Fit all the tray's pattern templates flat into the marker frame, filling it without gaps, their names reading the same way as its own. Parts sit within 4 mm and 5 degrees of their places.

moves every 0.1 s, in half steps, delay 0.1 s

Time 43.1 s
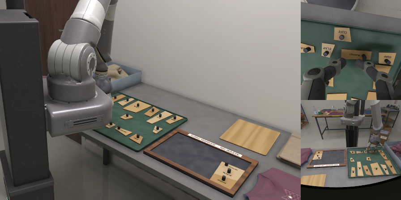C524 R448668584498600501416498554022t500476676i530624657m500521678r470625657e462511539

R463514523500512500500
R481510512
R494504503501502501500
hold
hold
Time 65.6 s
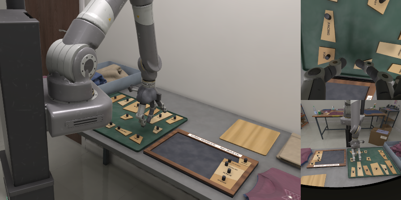C524 R505668563502600501553498585022t500477676i530624657m500521678r470624657e483508529

R400500549501516501500e419502535
R402500548500516500500e414504532
R400500549500516500500e416506526
R400500549500518500500
R402500551500518500500
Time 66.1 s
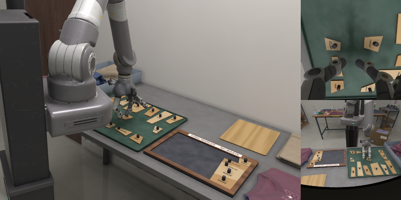C524 R477668577502600501566498575022t500477676i530624657m500521678r470624657e461509538

R402500548500516500500
R403498549501516501500
R402500551501516501500
R402500548500518500500
R400500549500518500500
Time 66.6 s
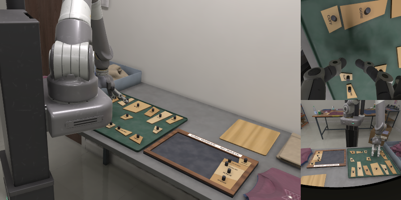C524 R449668591502600501578498562022t500477676i530624657m500521678r470624657e438512542

R409502546500516500500
R420508540500516500500
R440514529503516500500
R461514519503512500500
R482508511501508501500
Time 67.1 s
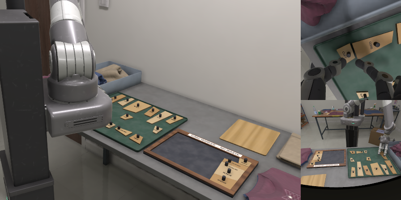C524 R428670601502600501587497549022t500477676i530624657m500521678r470624657e420520543

R493504505
hold
hold
hold
hold
hold
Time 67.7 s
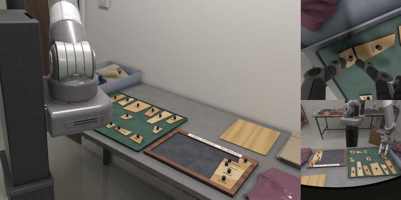C524 R426671602502600501588498547022t500477676i530624657m500521678r470624657e418522544

R503500500
hold
hold
hold
R500512497
R501524496
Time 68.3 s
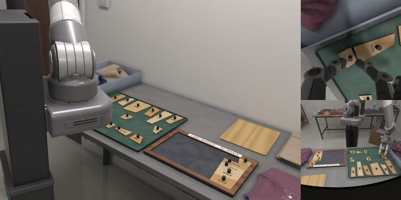C524 R426672602502600501588498547022t500477676i530624657m500521678r470624657e418522544

R501526499
R501518499
R500508500
hold
hold
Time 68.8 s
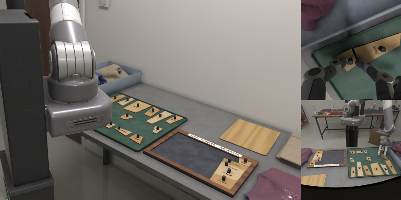C524 R426676602502600501588498547021t500477676i530624657m500521678r470624657e418525546

Rt500504500m500496500
Rt500505500
Rt500505500m500495500
Rt500505500m500495500
Rt500505500m500495500
Rt500499500m500495500
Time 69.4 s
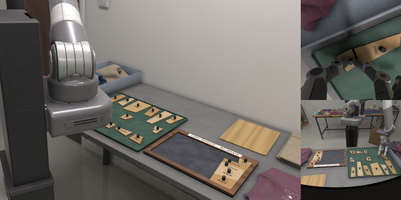C524 R426676602502600501588498547012t500482676i530624657m500516678r470624657e418525546

Rt500504498i500499502m500494497r500499500
Rt500508496i500495504m500487494r500496504
R500500497t500513495i500493506m500483492r500493506
R499492499i500492506r500492506
R500482500i500492506r500492506
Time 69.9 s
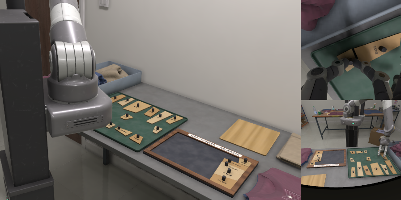C524 R426675602502600501588498547007t500484675i530618662m500514677r470618663e418524545

R504470498i500492506m500483492r500492506
R510464495i500492505r500492505
R524466489i500492505r500492505
R540472480i500492505r500492505
R564480469i500492505r500492505
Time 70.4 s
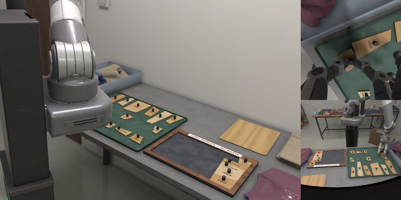C524 R430667600502600502588498547007t500484675i530607669m500514677r470607670e420519542

R582488458499500499500i500492504r500492504
R593494455i500492504r500495502
R594498454
R594500454i500496502m500483493r500496501
R594500454
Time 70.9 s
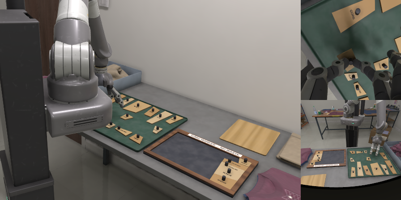C524 R454665589502600501588497547007t500484675i530596675m500514677r470598675e434512540

R594500454
R594498454
R594498454
R596500452
R596500452
